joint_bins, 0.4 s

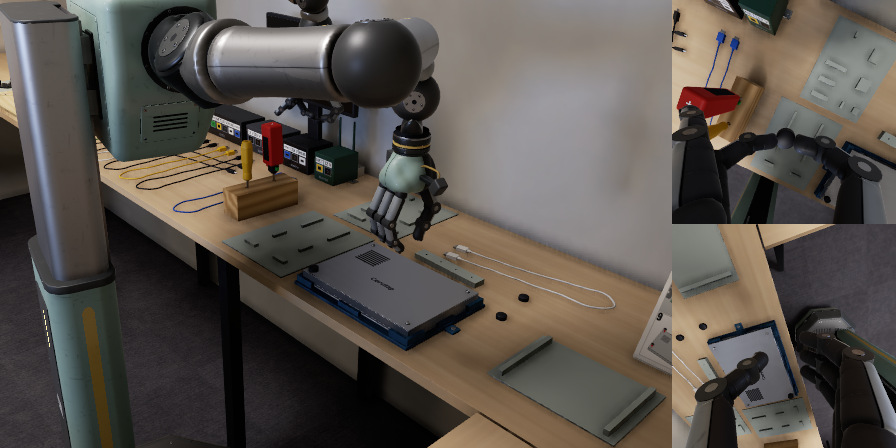R joints 139 78 -138 134 -84 6 -37, 356 -378 1032, 0 -1 -100, -100 0 0, 36, tips 0 -28 145, 23 26 146, 0 26 147, -23 26 147. L joints 121 32 -126 112 -72 7 -73, 525 229 1045, 14 19 -97, 54 -84 -9, 16, tips 0 19 129, 23 -94 137, 0 -14 131, -23 -99 133. Torso joints 800. Base. Camera -277 -1212 1532, 47 78 -42, 86 -50 2

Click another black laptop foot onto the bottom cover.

129 128 128 128 127 128 128 71 128 128 128 128 128 128 128 128 128 128 128 128 98 86 134 108 137 117 156 24 128 128 128 128 128 128 128 128 128 128 128 128 127 128 128 128
